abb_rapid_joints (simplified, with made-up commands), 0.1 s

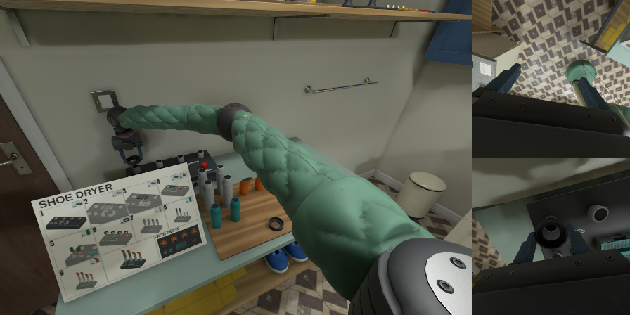R joints 89 19 -97 55 -90 79 -133, 1044 -117 145, 9 -1 -100, -17 -99 0, 57. L joints 20 117 -7 103 118 -98 8, 528 694 539, 0 0 -100, 0 -100 0, 110. Torso joints 682. Base. Head -35 33. Camera 136 -46 662, 68 -49 -54, -58 -81 1
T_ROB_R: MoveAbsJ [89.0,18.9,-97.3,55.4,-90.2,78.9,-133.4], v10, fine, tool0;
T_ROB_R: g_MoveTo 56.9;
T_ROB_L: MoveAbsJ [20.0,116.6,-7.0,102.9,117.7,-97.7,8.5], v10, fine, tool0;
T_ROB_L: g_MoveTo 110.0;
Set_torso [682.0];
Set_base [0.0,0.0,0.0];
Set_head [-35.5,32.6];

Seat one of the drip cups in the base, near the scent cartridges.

T_ROB_R: MoveAbsJ [88.3,18.6,-97.5,54.6,-90.8,77.8,-133.7], v100, fine, tool0;
T_ROB_R: g_MoveTo 46.1;
T_ROB_L: MoveAbsJ [20.1,116.6,-7.0,102.9,117.8,-97.6,8.5], v10, fine, tool0;
Set_base [0.1,0.1,0.0];
Set_head [-35.4,32.6];
